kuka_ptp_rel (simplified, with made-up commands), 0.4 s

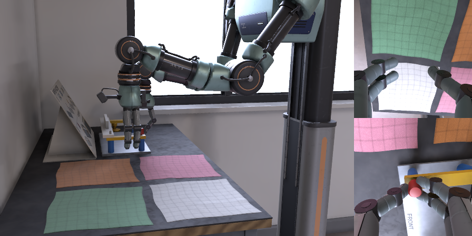R joints 9 -2 94 -2 -100 1, 473 -223 96, 4 1 -100, 100 -1 4, 7, tips 0 -12 144, 12 13 145, -12 11 145. L joints 29 0 79 0 -108 93, 565 237 178, 1 0 -100, 5 -100 0, 45, tips 0 32 145, 12 -31 147, -12 -30 146. Torso joints 856. Base. Camera 656 1197 426, -22 -96 -19, -98 22 1

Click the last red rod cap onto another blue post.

R: PTP_REL {A1 0.04, A2 0.18, A3 0.58, A4 0.45, A5 -0.70, A6 0.13}
R: GRIP(0.0)
L: PTP_REL {A1 -0.10, A2 0.01, A3 0.18, A4 0.02, A5 -0.05, A6 0.00}
